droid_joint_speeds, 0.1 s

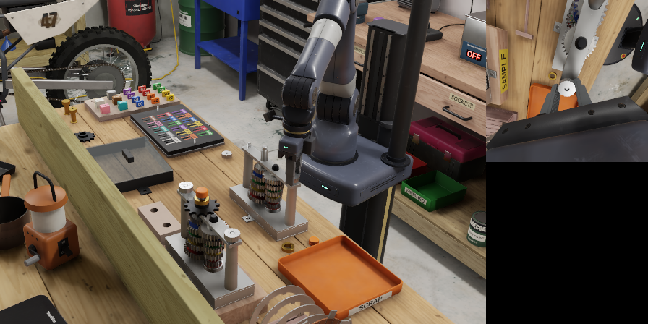R joints -26 23 91 0 67 93, 425 182 173, 0 0 -100, -92 -40 0, 31. Torso joints 514. Base. Camera 1420 1095 959, -59 -65 -49, -75 66 3

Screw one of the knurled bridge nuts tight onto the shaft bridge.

[-0.04, -0.03, 0.04, -0.06, -0.06, 2.05, 1.00, 0.000, 0.000, 0.000, 0.00]
